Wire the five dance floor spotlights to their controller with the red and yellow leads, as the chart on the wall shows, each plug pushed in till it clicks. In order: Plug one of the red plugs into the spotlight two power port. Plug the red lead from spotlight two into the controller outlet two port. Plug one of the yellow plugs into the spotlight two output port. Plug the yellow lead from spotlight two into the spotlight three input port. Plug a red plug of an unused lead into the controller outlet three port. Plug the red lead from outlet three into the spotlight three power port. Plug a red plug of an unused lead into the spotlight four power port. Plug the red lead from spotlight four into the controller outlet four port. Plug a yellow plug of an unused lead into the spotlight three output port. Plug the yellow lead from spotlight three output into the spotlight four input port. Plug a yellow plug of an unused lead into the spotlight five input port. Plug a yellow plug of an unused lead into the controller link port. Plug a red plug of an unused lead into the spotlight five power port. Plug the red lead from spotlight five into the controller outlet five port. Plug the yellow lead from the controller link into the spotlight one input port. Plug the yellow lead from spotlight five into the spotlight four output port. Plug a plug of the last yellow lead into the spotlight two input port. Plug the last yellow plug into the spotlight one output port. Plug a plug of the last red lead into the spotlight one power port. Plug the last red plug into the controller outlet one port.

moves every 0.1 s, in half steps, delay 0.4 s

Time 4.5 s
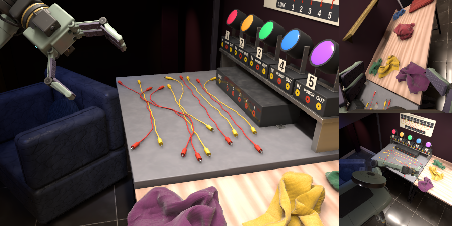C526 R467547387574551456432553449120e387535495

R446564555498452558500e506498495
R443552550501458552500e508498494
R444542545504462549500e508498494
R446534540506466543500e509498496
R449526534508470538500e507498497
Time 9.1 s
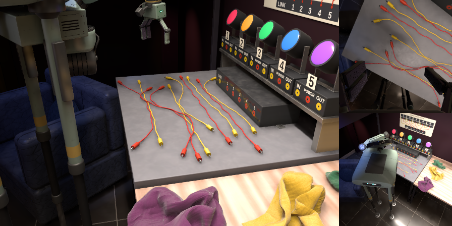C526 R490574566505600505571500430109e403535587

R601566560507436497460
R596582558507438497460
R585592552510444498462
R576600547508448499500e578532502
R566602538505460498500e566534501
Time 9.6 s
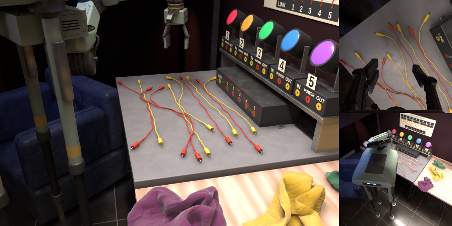C526 R512582579503599511595501469069e421538590

R552594532505474498500
R534572522504486498500
R520550511
R509526505
hold
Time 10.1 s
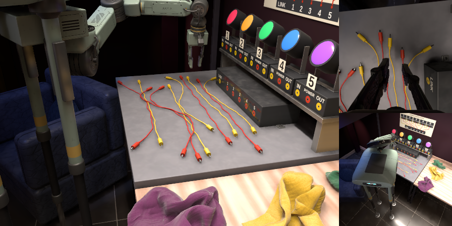C526 R532607591497599517599501513027e443545591

hold
hold
R500502500
hold
hold
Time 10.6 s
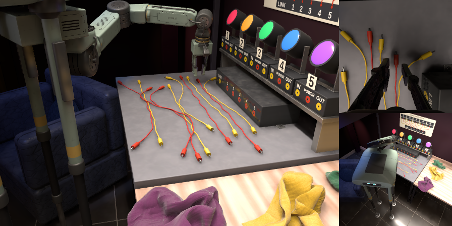C526 R536615594497598518599500517026e448551591

R499502498
hold
hold
hold
R503514501500498500500
R505528502500496500500
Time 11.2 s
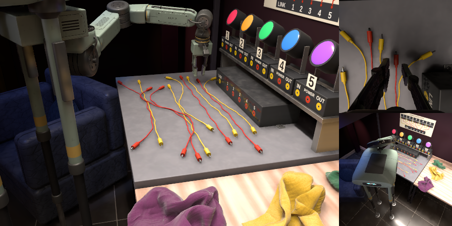C526 R536616594497598518599500517026e448551592

R505536502
R503532501
R500518500
R500506500
hold
hold
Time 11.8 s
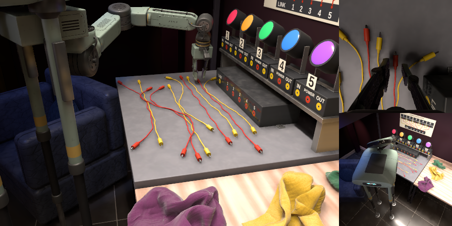C526 R537621594496598517598500519026e449554592

R500500500
hold
hold
R500498500
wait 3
R500502500
R500504500
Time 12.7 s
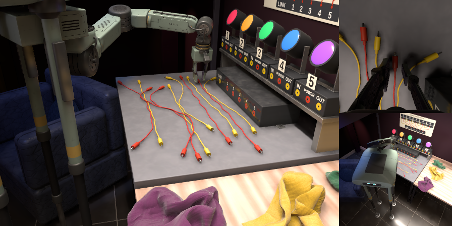C526 R537623594497598518598500519026e449556592

R500506500e497494499
R500506500
R500506500
R500506500
R500506500
R500506500
R500506500
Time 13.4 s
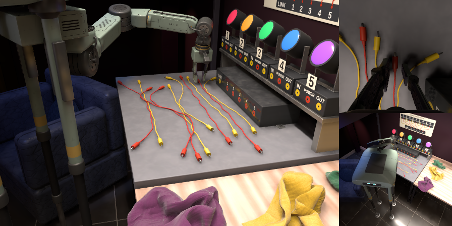C526 R537624594497598518598500519026e449555592

R500500500
hold
hold
hold
hold
hold
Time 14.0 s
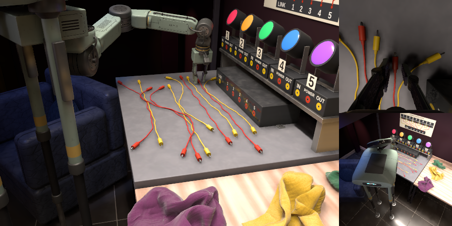C526 R537625594496598517598500519026e449556592

R499500498500500500474
hold
hold
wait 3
R500496500
R500482500
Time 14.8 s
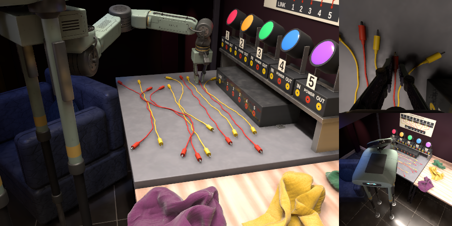C526 R537625594496598518598500519013e449556592

R500464500
R500442500
R497424497500506500500e491462491
R484412485500524500500e474452492
R471408469500548500500
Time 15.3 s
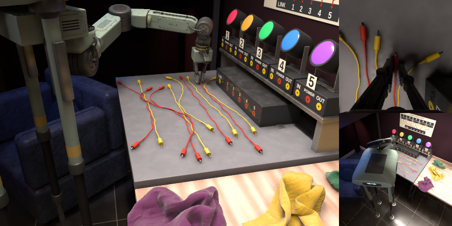C526 R537621594497598518598500519012e449554592

R461418456501570502500
R460430450501586502500e440478503
R481442449501596502500e460490503
R513454457501596502500e495504502
R557468466499594503500e538518501
